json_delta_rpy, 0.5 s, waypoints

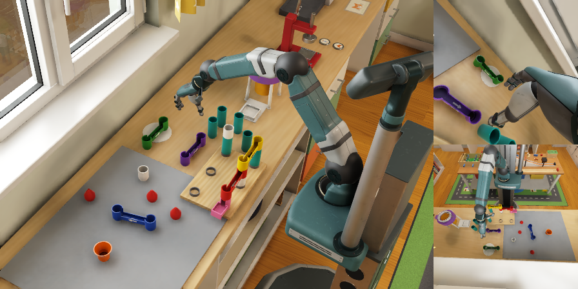R 690 -71 172, -13 -13 -98, 99 7 -14, 78, tips 15 0 125, 21 93 125, 4 93 126. Base. Camera -255 1246 1573, 38 -61 -70, -82 -57 5

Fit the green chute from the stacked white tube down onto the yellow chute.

{"arm": {"position": {"x": 127.7, "y": 6.3, "z": -47.1}, "rotation": {"roll": -6.3, "pitch": 4.3, "yaw": 15.6}, "grip": 0.82, "thumb": {"thumb_x": 0.1, "thumb_y": 0.1, "thumb_z": 0.0}, "index": {"index_x": -0.1, "index_y": 0.0, "index_z": -0.1}, "middle": {"middle_x": 0.0, "middle_y": 0.2, "middle_z": 0.0}}}
